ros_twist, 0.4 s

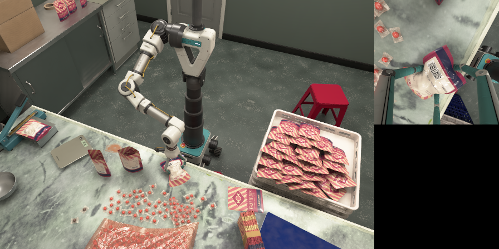R 527 77 34, 1 0 -100, -99 16 -1, 78, tips 0 -43 199, 39 22 199, -41 24 199. Base. Camera 1250 469 1349, -61 -25 -75, -38 92 0

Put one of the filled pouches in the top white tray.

twist: {linear: {x: 0.000, y: 0.000, z: 0.123}, angular: {x: 0.00, y: 0.02, z: 0.00}}
gripper: {position: 0.062}
thumb: {thumb_x: 0.000, thumb_y: 0.000, thumb_z: 0.000}
index: {index_x: 0.003, index_y: 0.001, index_z: 0.002}
middle: {middle_x: -0.004, middle_y: 0.001, middle_z: 0.001}
cmd_vel: {linear: {x: 0.000, y: 0.000}, angular: {z: 0.000}}
